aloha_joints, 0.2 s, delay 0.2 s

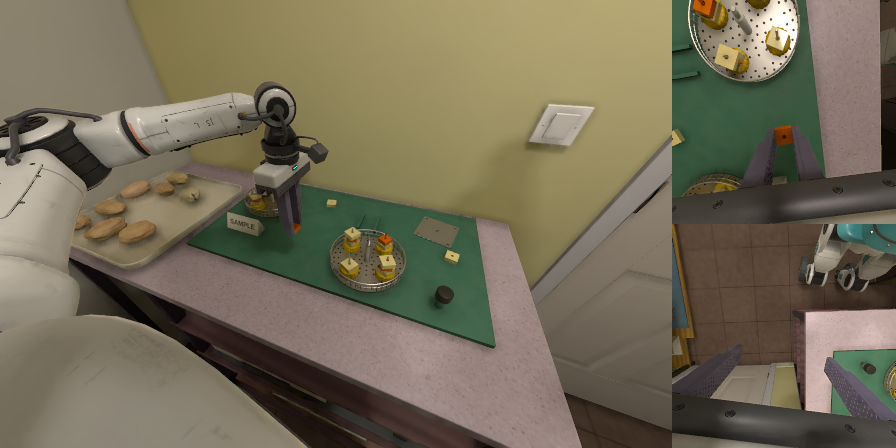R joints 147 52 -121 98 -55 103 -140, 400 -299 263, 0 0 -100, 0 100 0, 128. L joints 105 65 -95 103 -82 97 -43, 441 347 93, 0 1 -100, -99 -16 0, 24. Torso joints 366. Base. Head 32 39. Camera 143 45 432, 66 41 -63, 52 -85 0
[1.832, 1.136, -1.659, 1.797, -1.435, 1.695, -0.743, 0.19, 2.573, 0.906, -2.105, 1.707, -0.965, 1.798, -2.436, 1.00, 0.366, 0.000, 0.000, 0.000, 0.550, 0.682]

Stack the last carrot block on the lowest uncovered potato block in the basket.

[1.832, 0.914, -1.654, 1.817, -1.387, 1.652, -0.505, 0.16, 2.573, 0.907, -2.105, 1.708, -0.965, 1.798, -2.436, 1.00, 0.366, 0.000, 0.000, 0.000, 0.550, 0.682]
